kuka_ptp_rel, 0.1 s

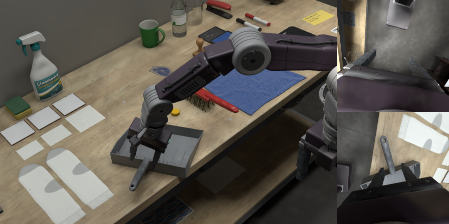R joints 35 67 58 -14 42 126, 500 -546 78, 10 -27 -96, 47 -84 29, 55. L joints -32 26 80 0 74 32, 406 -30 310, 0 0 -100, 0 100 0, 110. Torso joints 778. Camera 993 229 1045, -46 -60 -65, -75 66 -7

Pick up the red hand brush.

R: PTP_REL {A1 0.53, A2 -3.23, A3 3.62, A4 0.16, A5 -0.27, A6 -1.63}
